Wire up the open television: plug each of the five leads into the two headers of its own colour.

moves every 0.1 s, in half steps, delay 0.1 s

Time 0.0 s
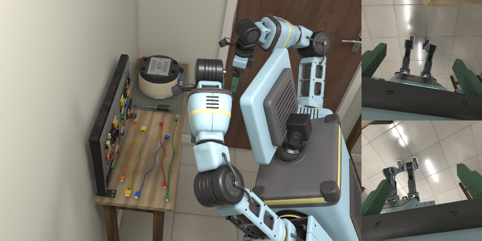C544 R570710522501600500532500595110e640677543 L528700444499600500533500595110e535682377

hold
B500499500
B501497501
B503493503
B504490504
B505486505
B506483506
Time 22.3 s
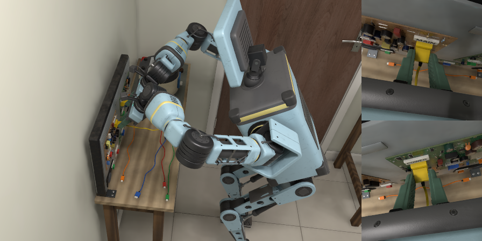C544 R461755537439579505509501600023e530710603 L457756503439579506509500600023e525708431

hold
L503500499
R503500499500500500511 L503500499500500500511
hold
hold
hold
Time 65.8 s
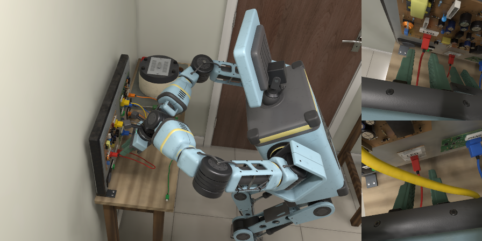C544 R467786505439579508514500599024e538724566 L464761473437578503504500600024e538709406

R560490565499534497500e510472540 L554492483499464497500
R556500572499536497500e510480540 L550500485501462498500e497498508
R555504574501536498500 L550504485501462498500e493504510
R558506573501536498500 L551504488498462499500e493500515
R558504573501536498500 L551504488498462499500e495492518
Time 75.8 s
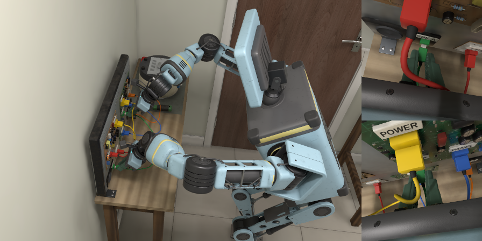C544 R462771537439579505509500600013e545717592 L457796481438578506509500600013e529723418

R463500505 L465500503
R466500504 L470500502
R473500504
R483500504 L486500500
R494500501e506490509 L496500500
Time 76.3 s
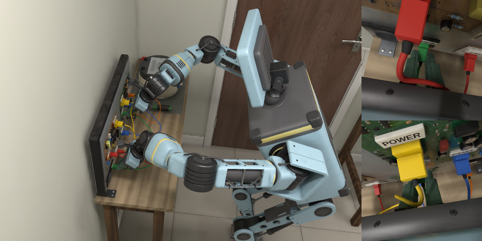C544 R461771537441580506510499600013e544718590 L455796481440580505509501600013e529724420

R502500501 L503500499
R503500502 L504500500
hold
R502500501 L503500499
hold
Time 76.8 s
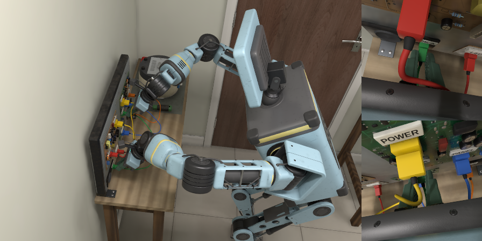C544 R461771537438579505509500600013e544716592 L455796481438578506509500600013e529723419

hold
R503500502500500500511 L504500500500500500511
hold
hold
hold
R502496497 L504496498
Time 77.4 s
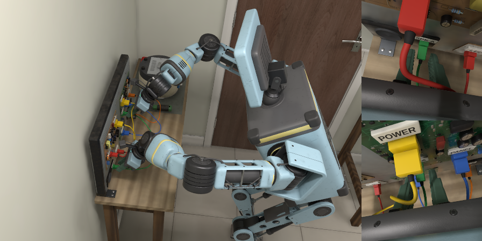C544 R461771537438579505509500600024e545716592 L456796481438578506509500600024e529723418

R509488497 L511486498
R525474497 L525468497
R545460500 L544448495e518458476
R565456502 L561436490e526446467
R582460503 L576436485
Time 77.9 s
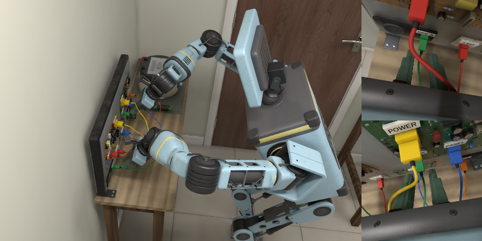C544 R468765537438578506509500600024e547713595 L463787480438578506509500600024e531718415

R592468505e535464537 L584442481e532470447
R596476507e537466538 L590450475e532486442
R593482508499500497500e532484539 L589460472
R586486508e523504539 L587466473e530496450
R567488507 L570476476e523510458
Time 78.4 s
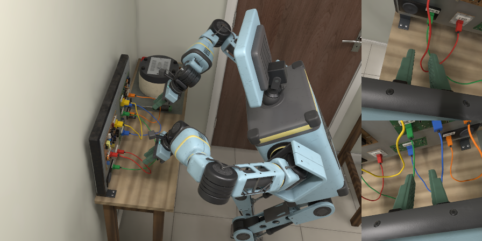C544 R493758538438578505509500600024e556705605 L486774474437578506509500600024e540710401

R544494505 L547486483e516508472
R525496502 L525494490e508504488
hold
L502500501498500499500
hold
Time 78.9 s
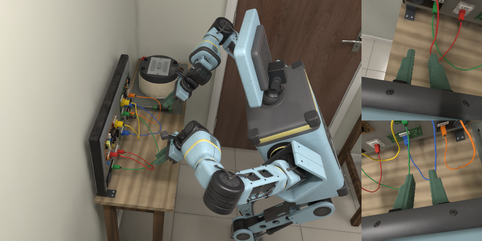C544 R501756540438579505509500600024e559705610 L495771471438578506509500600024e544711394

L500500500
hold
hold
hold
hold
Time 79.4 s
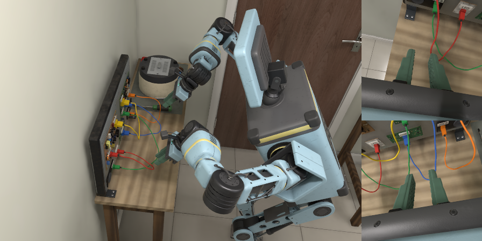C544 R501756540439579505509500600024e559705609 L495771471438578505509500600024e544711394

hold
hold
hold
hold
hold
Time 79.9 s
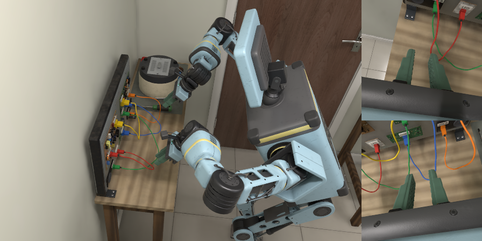C544 R501756540439579505509500600024e559705609 L495771471438578505509500600024e544711394

done
